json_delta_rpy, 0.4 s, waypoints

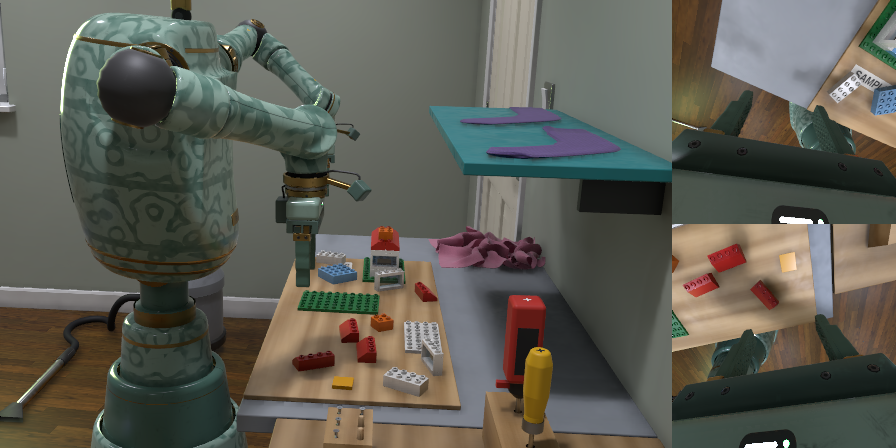R 324 -331 189, 1 0 -100, 0 -100 0, 75. L 290 408 163, 2 1 -100, 22 -98 -1, 75. Base. Camera 432 -1426 551, -6 97 -25, 100 6 2

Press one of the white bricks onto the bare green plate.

{"right": {"position": {"x": 0.0, "y": -0.2, "z": 0.0}}, "left": {"position": {"x": -4.4, "y": -44.8, "z": -50.5}, "rotation": {"roll": -5.1, "pitch": 1.4, "yaw": -5.5}}, "base": {"forward": 0.0, "left": -0.1, "turn_left": 0.0}}
